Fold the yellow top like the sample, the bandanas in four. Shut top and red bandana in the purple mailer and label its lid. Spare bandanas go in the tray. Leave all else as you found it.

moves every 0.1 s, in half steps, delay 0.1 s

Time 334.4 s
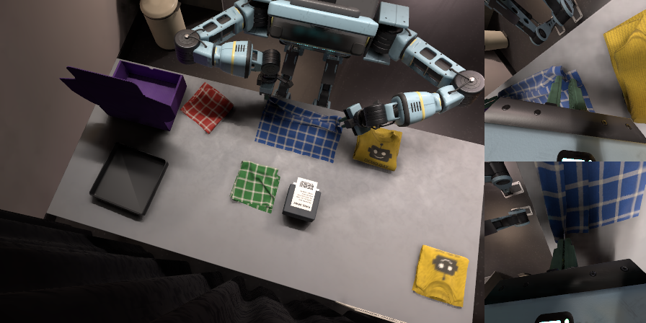C573 R514825419495599487472486405001e441766441 L591826389473592527541536416015e680766392

L496500501485530492500
L496502499486530494500
L496502499486530494500e475486486
L496502499486530494500
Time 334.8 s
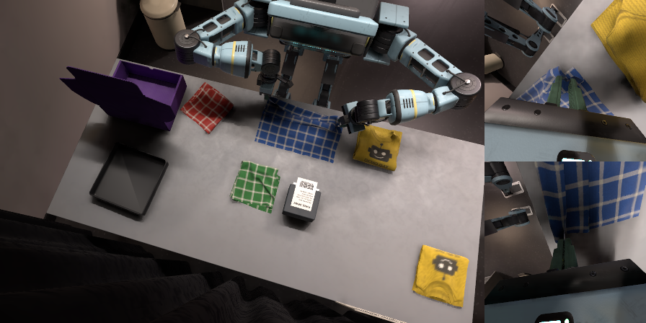C573 R514825419495599487472486405001e441766441 L590826389483596521522524406015e675764389

L496500501486530494500
L498500501486530494500
L498502501486528494497
L498502499486528494497e479484492
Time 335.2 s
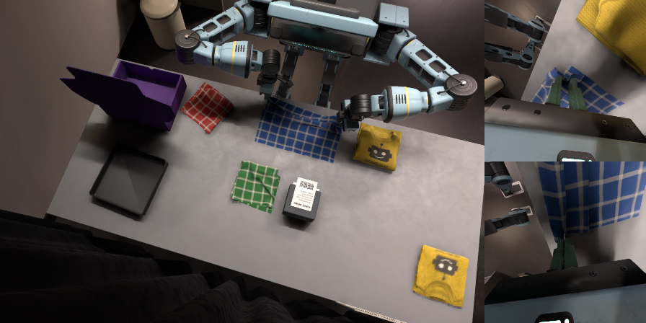C573 R514825419495599487472486405001e441766441 L590827389492599513500513401015e670762386

L496502499486530494500
L498502501486530494500
L500504500486526496500
L500510500491516496500
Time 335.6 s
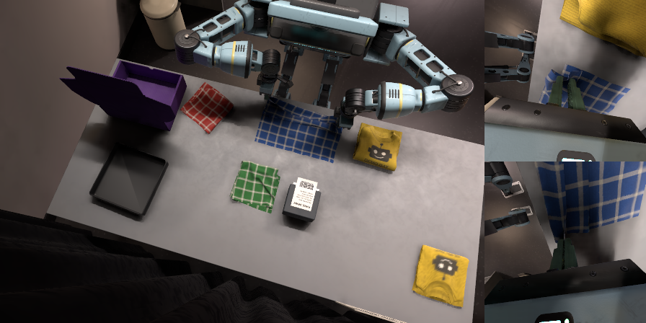C573 R514825419496599487472486405001e441766441 L589827389499600504479503402012e665759384

L500518500
L500524500
L500524500
L500520500
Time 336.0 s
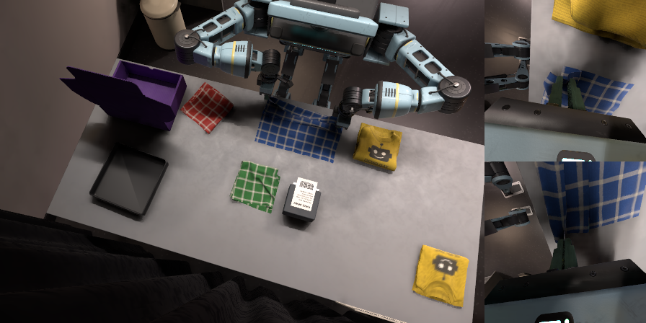C573 R514825419496599487472486405001e441766441 L589831388501600499472500404012e663760383

L500514500
hold
hold
L500500500
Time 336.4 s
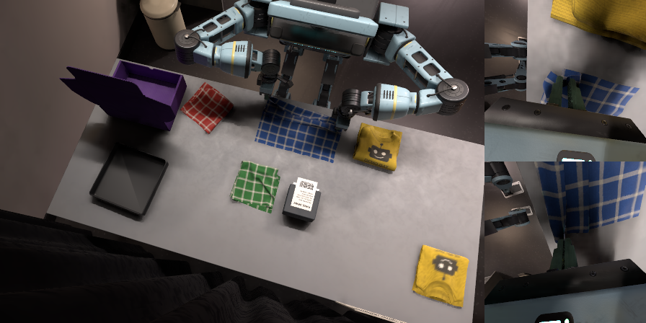C573 R514825419496599487472486405001e441766441 L589834389501600500472500404012e663762383

hold
L500502500
L500506500
L500510500
L500512500
L500512500
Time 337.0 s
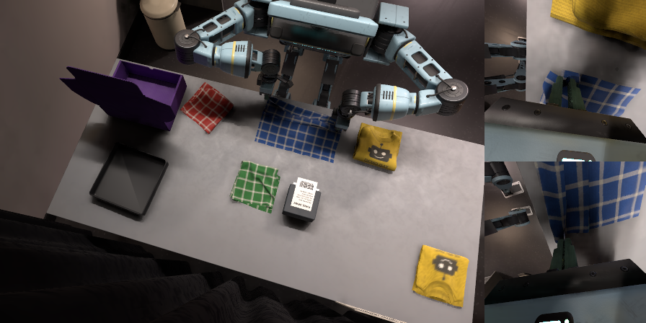C573 R514825419496599487472486405001e441766441 L589835389500600500472500404012e663762382

L500508500
hold
hold
L500504500500500500505
L501504502
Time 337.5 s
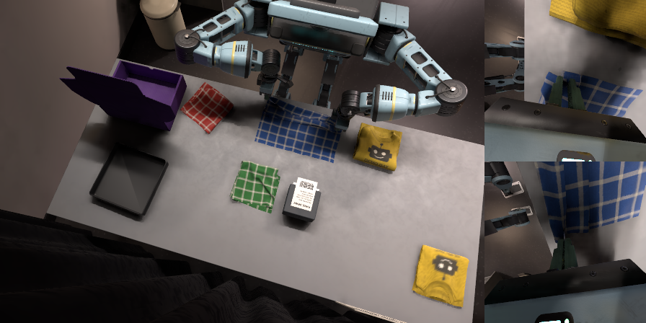C573 R514825419496599487472486405001e441766441 L589836389500600499472499404012e663763382

L501504504502500499505
L504502505
L504502505500500500505
L502502508
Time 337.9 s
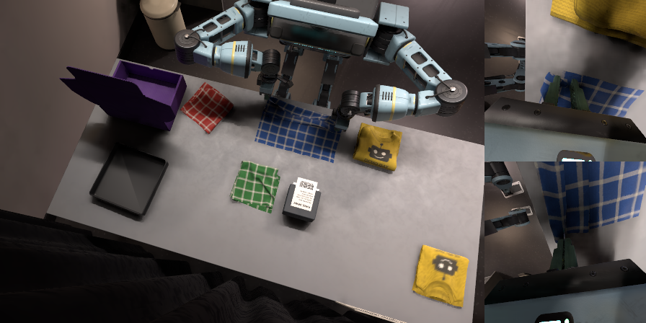C573 R514825419496599487472486405001e441766441 L589836389500600500472500404021e663763382

L502502506500500500504
L502504506
L502502506500500500504
L502502506
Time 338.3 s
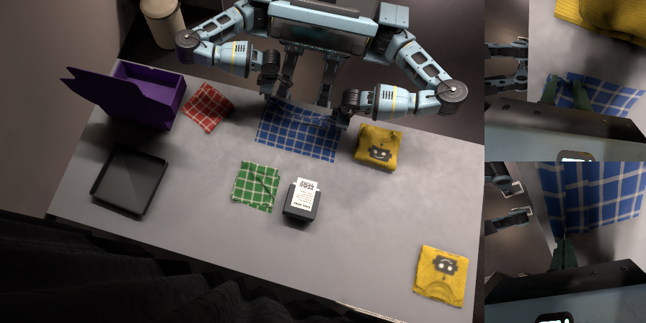C573 R514825419496599487472486405001e441766441 L589836390500600499472499404029e663763382

L503504503500500500505
L504502505
L502502506
L501504504
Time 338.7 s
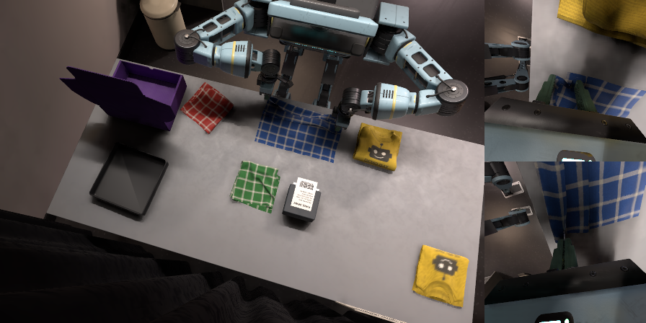C573 R514825419496599487472486405001e441766441 L590836391500600499472499404038e664763383

hold
L501502502502500499500
hold
hold
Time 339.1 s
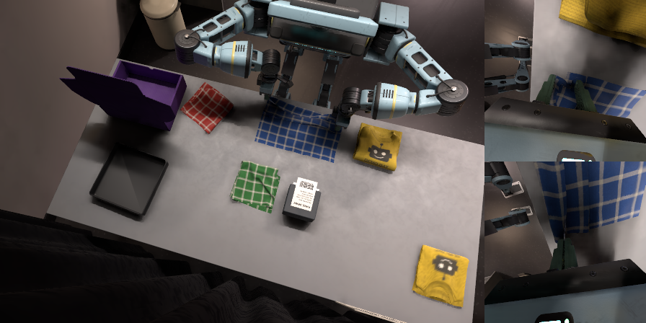C573 R514825419496599487472486405001e441766441 L590836392500600499472499404038e664763383

L501496504
L502488506500500500503
L503480503501500502500
L502474501503500503500
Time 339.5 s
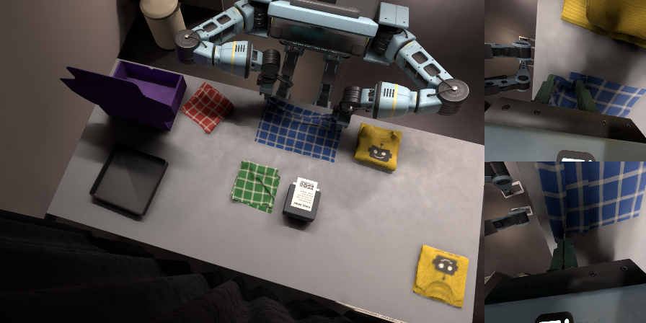C573 R514825419496599487472486405001e441766441 L590834392500600500472499404041e664763383

L500470500504500505500
L502470499502500508500
L502476499502500508500
L502482499
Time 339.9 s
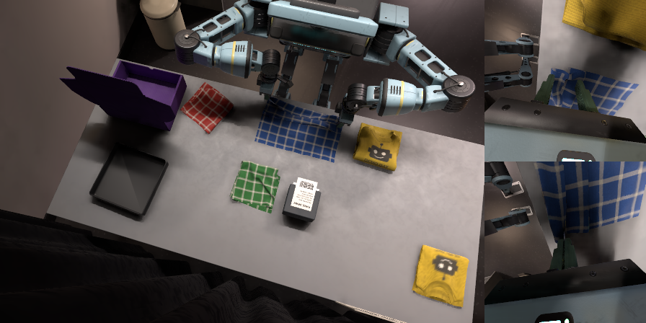C573 R514825419496599487472486405001e441766441 L590828392495600501472500404041e668761385

L501490498502500501500
hold
hold
hold
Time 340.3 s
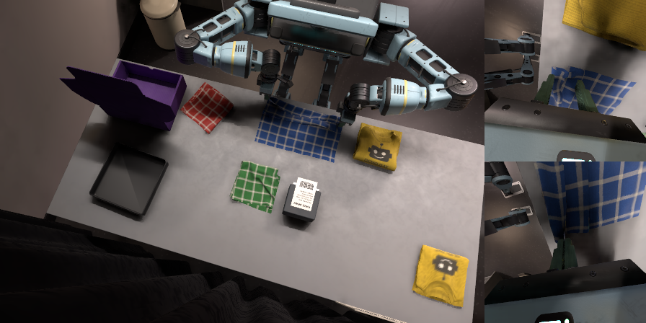C573 R514825419496599487472486405001e441766441 L591826392494600503472501404041e670761387

L496506499498500499490
L493512496495500497474
L493516496492500494500
L493518496490500493489
L495522497
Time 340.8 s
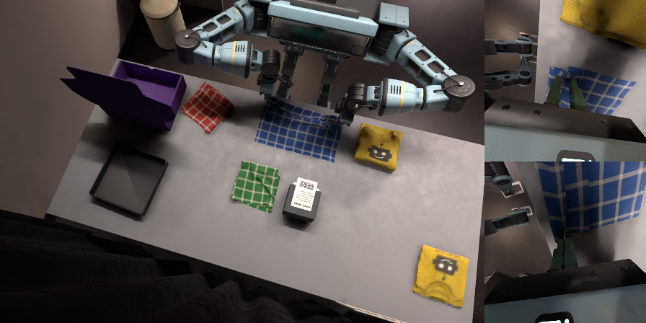C573 R514825419495599487472486405001e441766441 L590829391496600499472498404015e667761385

L498522499e490504495
L500518500e493502498
L500514500
L500508500
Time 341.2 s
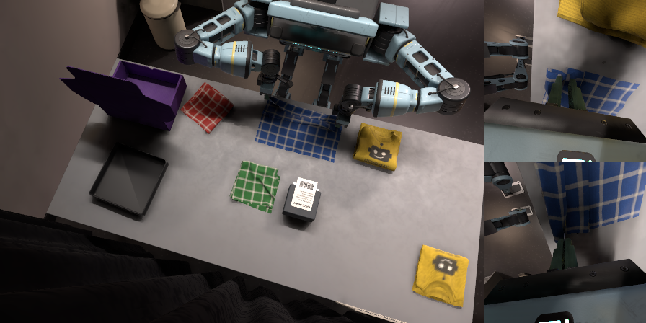C573 R514825419496599487472486405001e441766441 L589833391498600497472496404013e664762383

hold
L500500500500500500497
L500500500499500498496
hold
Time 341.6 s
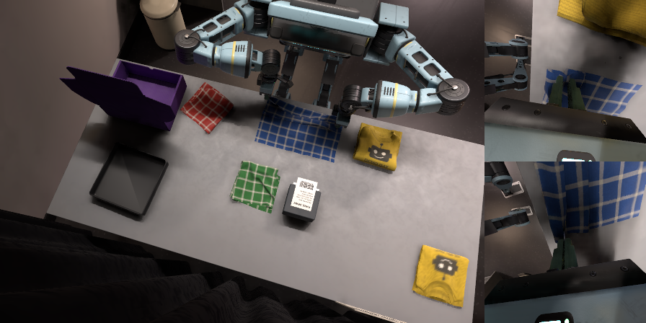C573 R514825419496599487472486405001e441766441 L589834391498600496472496404010e664762383

L500500500500500500504
hold
hold
hold
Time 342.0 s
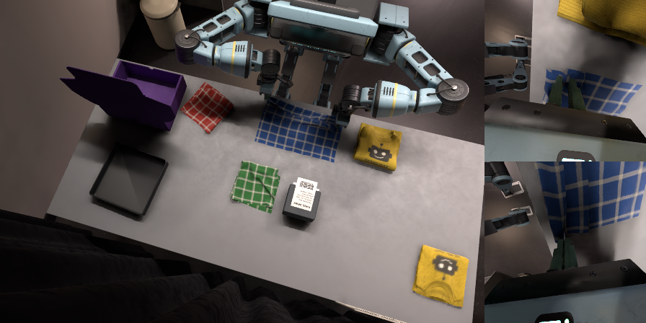C573 R514825419496599487472486405001e441766441 L589834391499600496472496404013e664762383

L500506500
L500512500
L500514500
L500512500
L500510500
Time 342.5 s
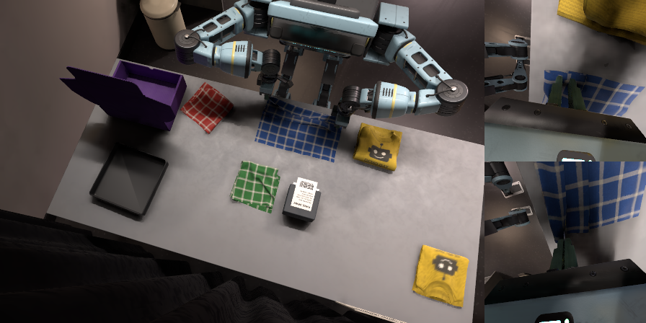C573 R514825419496599487472486405001e441766441 L589836391499600496472496404013e663763382

hold
L500506500
L500504500500500500504
L501502502
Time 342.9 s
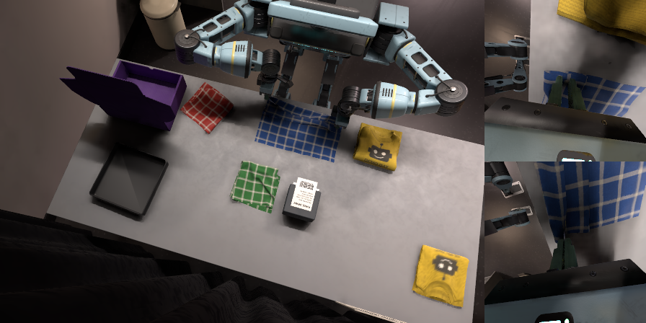C573 R514825419496599487472486405001e441766441 L589836391499600496472496404014e663763382

L501502504500500500504
L502502506
L502504506500500500504
L502504506
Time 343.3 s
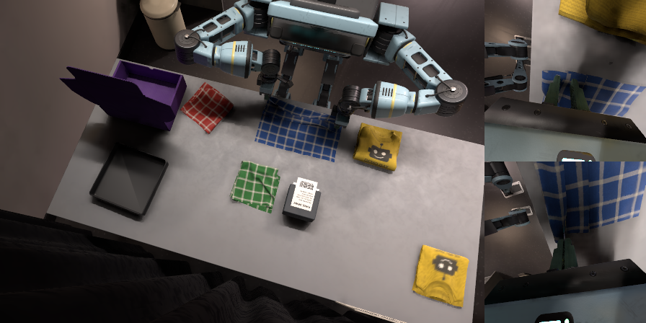C573 R514825419496599487472486405001e441766441 L589836392499600496472496404024e663763382

L502504508500500500505
L504504507
L504504505500500500504
L504504505
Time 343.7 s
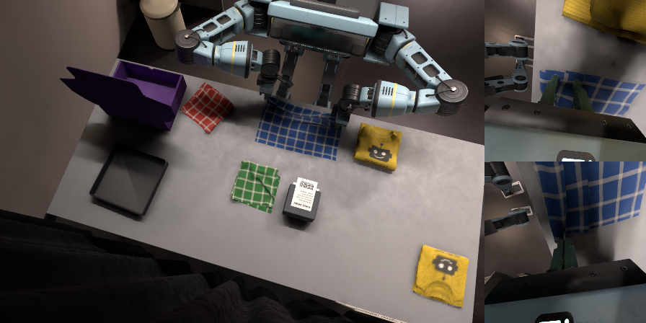C573 R514825419496599487472486405001e441766441 L589836393499600496472496404033e663763383

L502506506502500499505
L502504506
L502504508500500500504
L502504508
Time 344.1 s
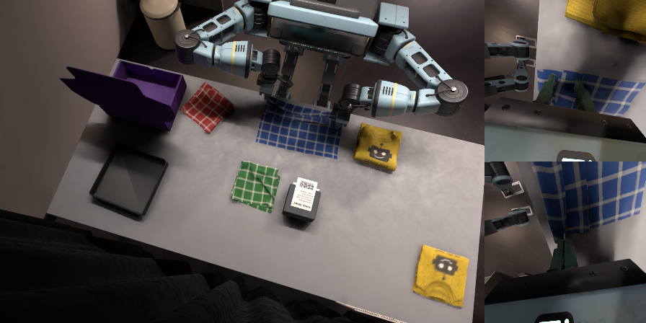C573 R514825419496599487472486405001e441766441 L589836394499600497472496404041e664763383

L504506505500500500505
L504504505
L502504508
hold
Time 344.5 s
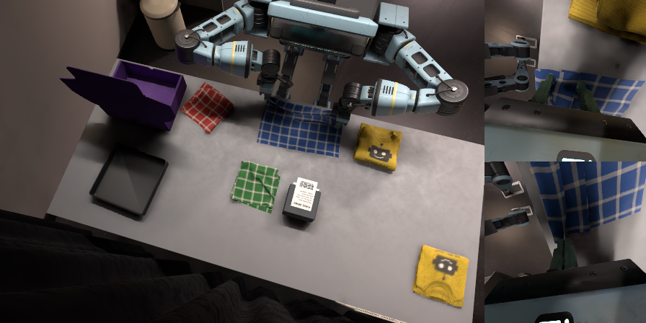C573 R514825419496599487472486405001e441766441 L590836395499600497472496404046e664764383

hold
hold
L502498501
L502490501
L501482502501500504500
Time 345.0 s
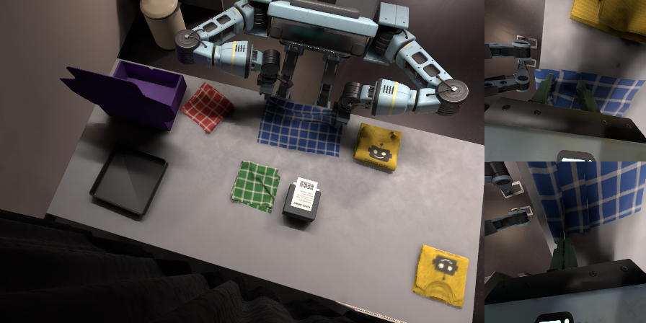C573 R514825419496599487472486405001e441766441 L590836395499600497472496404046e664763383

L501476502505500509503
L506476505507500517500
L509480508511502522500
L510484512511502522500
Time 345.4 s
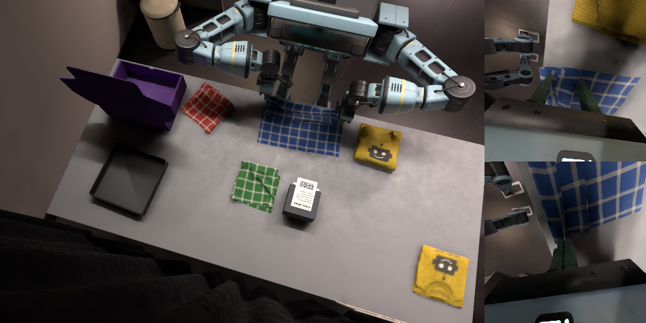C573 R514825419496599487472486405001e441766441 L591831396490599500472498404049e670763386

L509490510509500516500
L506494507
hold
L500500500500500500500
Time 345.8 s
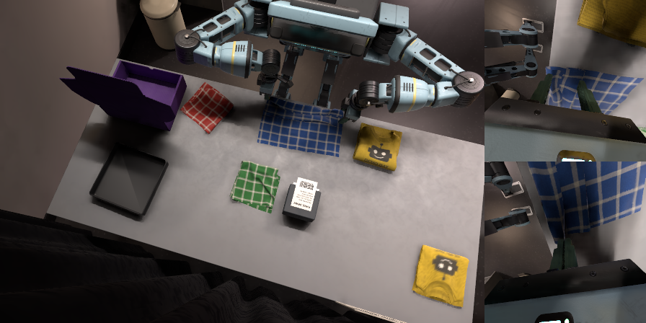C573 R514825419496599487472486405001e441766441 L592829398480598505472500404049e679767392

hold
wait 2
L495498497504500499500
L490494495509500495493
L483488490516500491500
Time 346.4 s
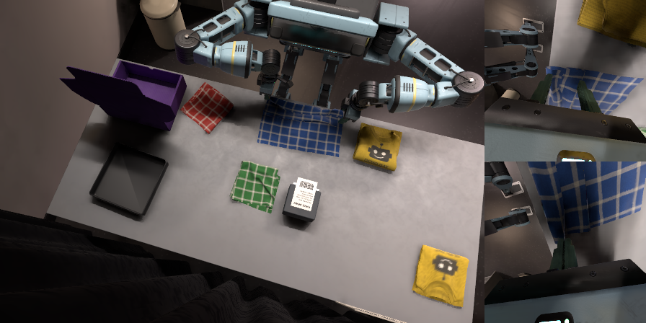C573 R514825419495599487472486405001e441766441 L592829398481598507472501404049e679766392

L478486488519500488486e459484473
L473486487523500487500e447484470
L471486488527498484492e440488467
L470488490528498483500e439494468
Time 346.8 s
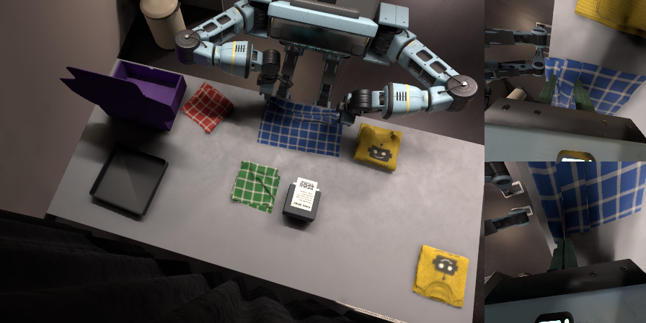C573 R514825419495599487472486405001e441766441 L588826395488597520473517405034e670764386

L471490492530500483495e439500470
L472494496531500485500
L475498499529500485500
L476502503530502487500
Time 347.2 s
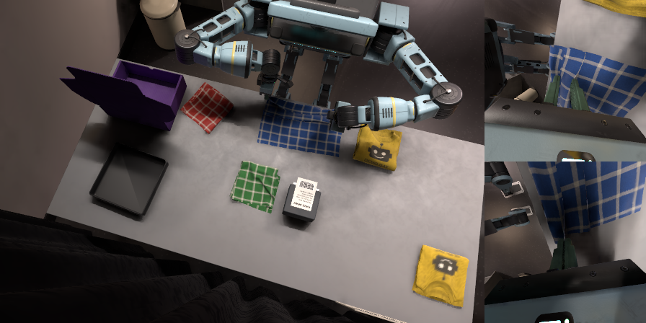C573 R514825419495599487472486405001e441766441 L581824393500591542477541411021e657764380

L476504503530502487500
L478508502530502487500
L478512504530502487497e448522486
L482514503528502490500
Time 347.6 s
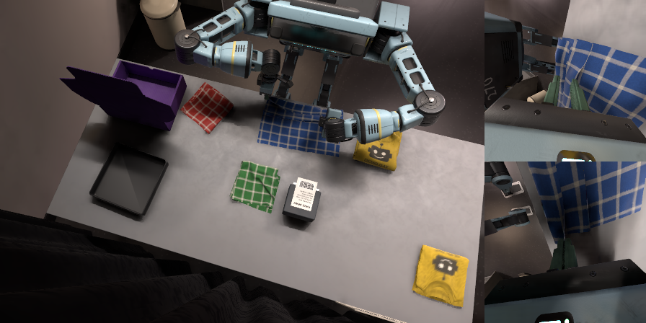C573 R514825419495599487472486405001e441766441 L576825394509579561481561423021e645769375

L484512503522500491500
L488510503517500493500
L493508504511502495500
hold
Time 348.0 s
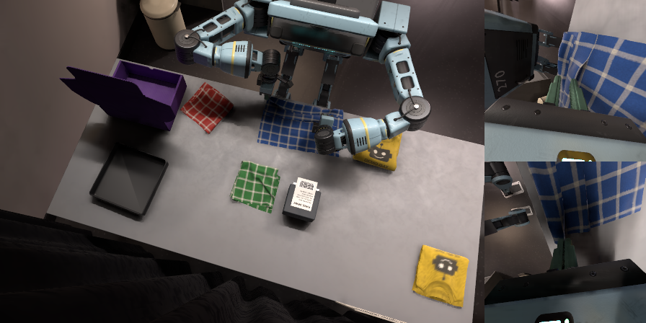C573 R514825419495599487472486405001e441766441 L573827394515566573485575435018e637774373

L498502501502500499500
hold
L500500500
hold
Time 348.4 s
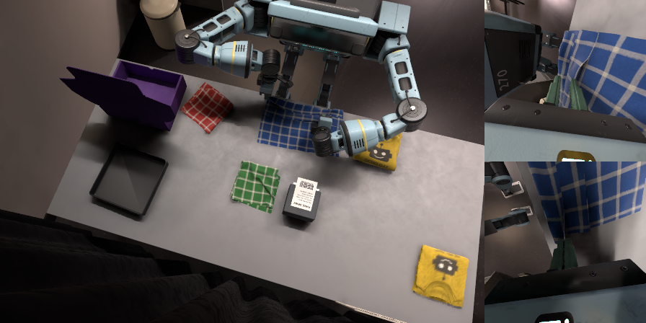C573 R514825419496599487472486405001e441766441 L572828395516564575486577438018e635775373

L499502502
L497504505
L494506508
L492506509
L493508510499500498500
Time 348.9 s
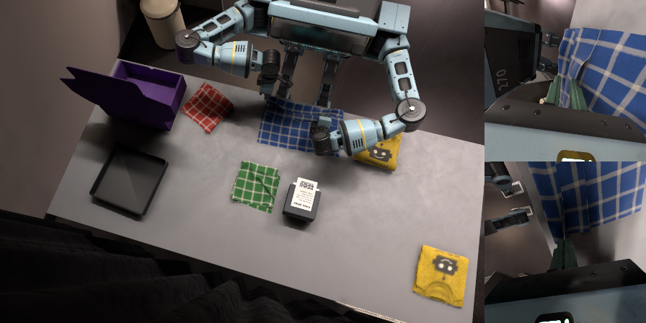C573 R514825419496599487472486405001e441766441 L572829396516564575486577438018e635776373

L496510514
L496510514
L498508513
L500508515
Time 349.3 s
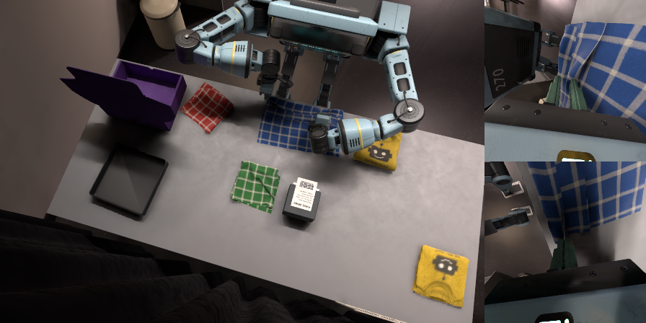C573 R514825419496599487472486405001e441766441 L570831399516564575487577437018e634777373

L502510514
L502508514
L504504513
L506502513
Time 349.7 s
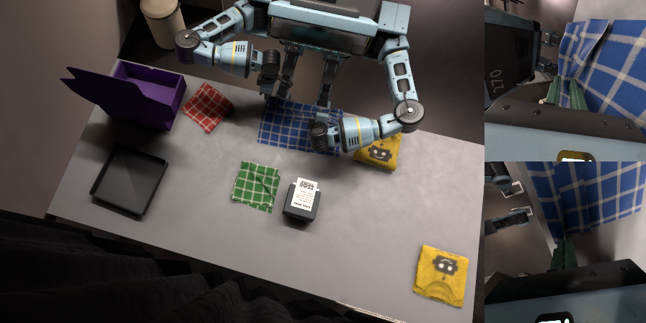C573 R514825419496599487472486405001e441766441 L571832402516564575487577437018e634778373

L504500513e506494500
L503500512e500490500
L502500508e500496500
hold
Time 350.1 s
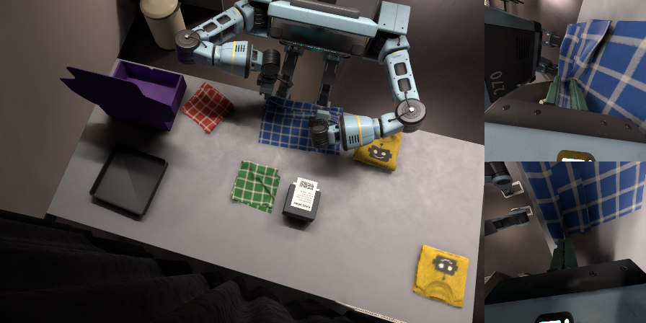C573 R514825419496599487472486405001e441766441 L572833404516564575487577437018e635777373

hold
hold
L499494498498500501500
R502500499 L499488496
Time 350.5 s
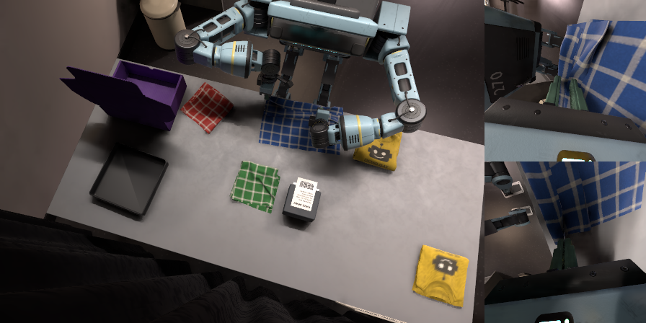C573 R514825419496599487472486405001e441766441 L572832405516564575487577437018e636777373

L500482494
R502500501 L502480491
R502500501 L506484492
R504500501 L511490495
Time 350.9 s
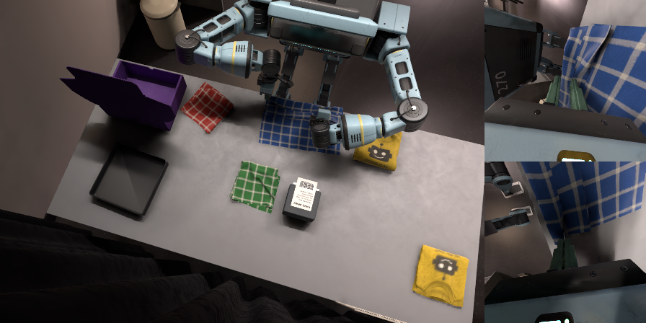C573 R515825419496599487472486405001e442766440 L572829403516565575486576437018e636775373

R504500501 L521494494
R502500501 L530494489
R501500504 L536496487
L538498487e533490507
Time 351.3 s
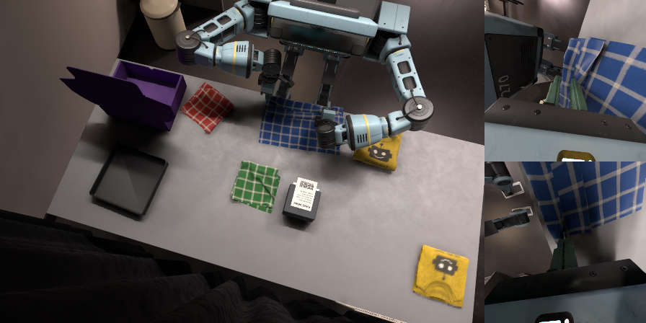C573 R515825419496599487472486405001e442766440 L577827401516565575486576437018e640774374

R502500501 L538498489
R502500501 L537498491
R502500501 L534504494
R503500503 L528508496
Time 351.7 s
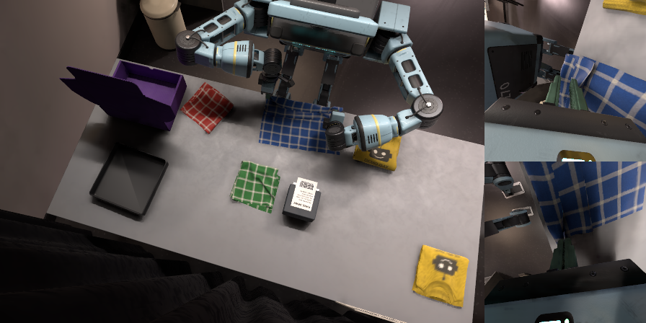C573 R516825419496599487472486405001e442766439 L585827399516565575486576437018e648773375

R503500503 L525512499
R502500501 L520516503
R502500501 L514516504
L509512502
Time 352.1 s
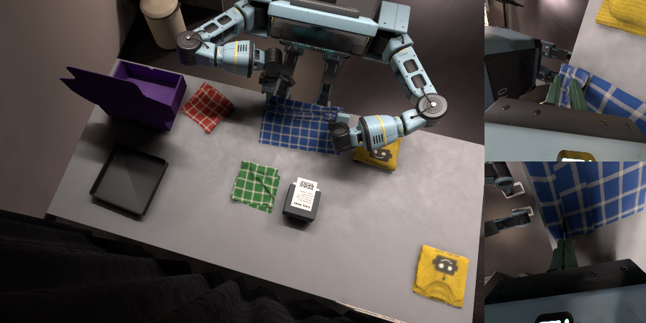C573 R516825420495599487472486405001e443766439 L590830399516564575486576437018e652775377

hold
L502502499
hold
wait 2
L500504500
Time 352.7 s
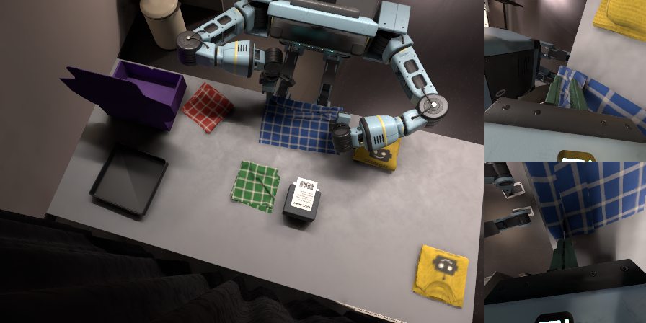C573 R517825420496599487472486405001e443766439 L591831399516565575486576437018e654776377

L500508500
L500510500
L498508501
L498506501
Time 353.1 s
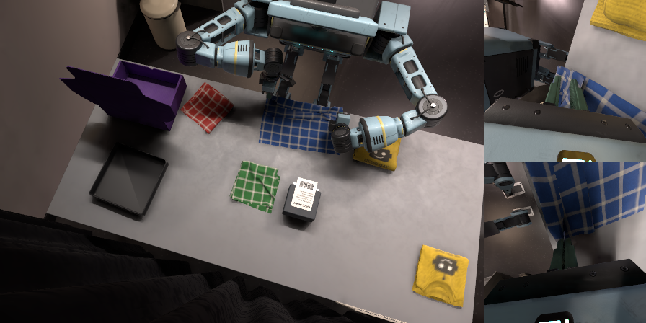C573 R516825420496599487472486405001e443766439 L591833399516565575486576437018e653776377

L501504502
L502502506
L503502510
L504502513
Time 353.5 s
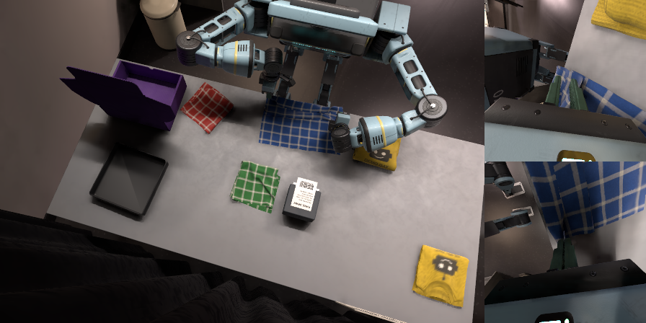C573 R516825420496599487472486405001e443766439 L591833400516565575486576437018e653777377

L506502513
L506502513
L504502513
L504500513
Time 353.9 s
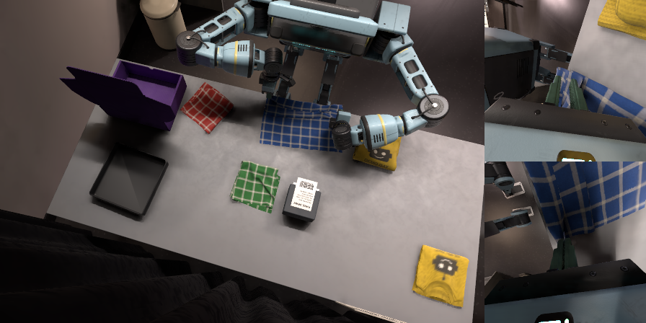C573 R516825420496599487472486405001e443766439 L592833403516565575486576437018e655777377

L504502513
L504502513
L506500513
L506502513
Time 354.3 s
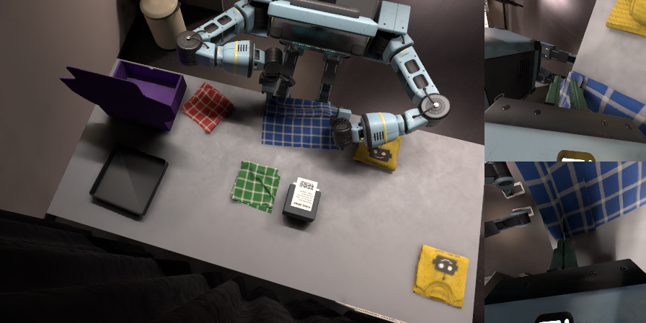C573 R516825420496599487472486405001e443766439 L593833405516565575486576437018e656777378

L503502512
hold
hold
hold
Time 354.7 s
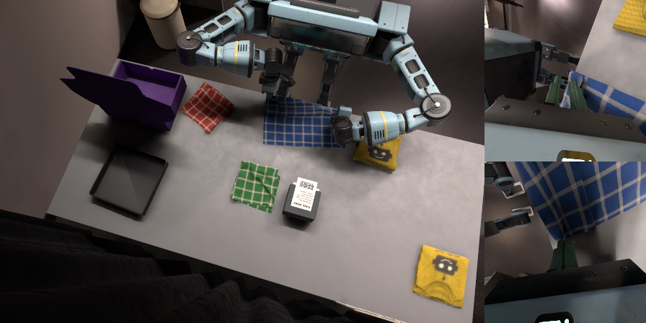C573 R516825420496599487472486405001e443766439 L593833407516565575486576437018e657777378

hold
hold
hold
hold
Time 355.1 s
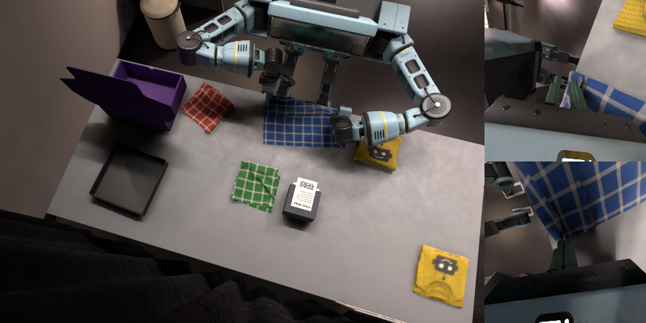C573 R516825420496599487472486405001e443766439 L593833407516564575486576437018e657777378

hold
hold
hold
hold
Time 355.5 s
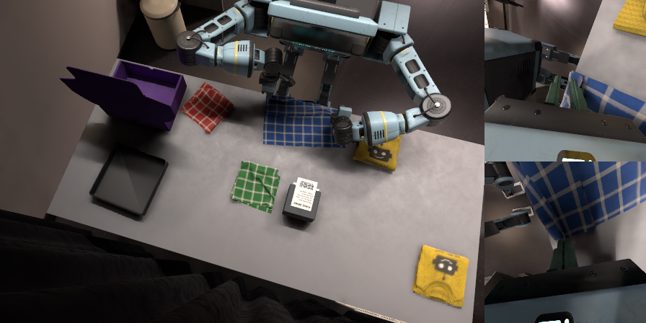C573 R516825420496599487472486405001e443766439 L593833407516564575486576437018e657777378

hold
hold
hold
L499500498
L498502494
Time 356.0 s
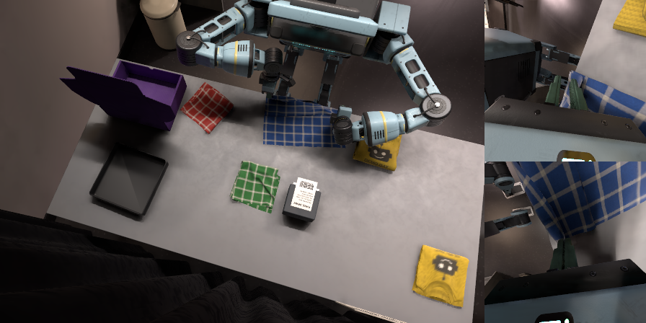C573 R516825420496599487472486405001e443766439 L593833407516564575486576437018e657777378

L497502490
L496502485
L494502479
L493500475
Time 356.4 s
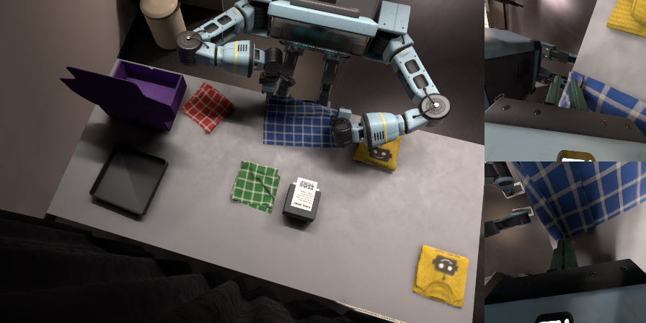C573 R516825420496599487472486405001e443766439 L592833405516564575486577437018e656777378

L490502474
L490502472
L491502469
L490502467
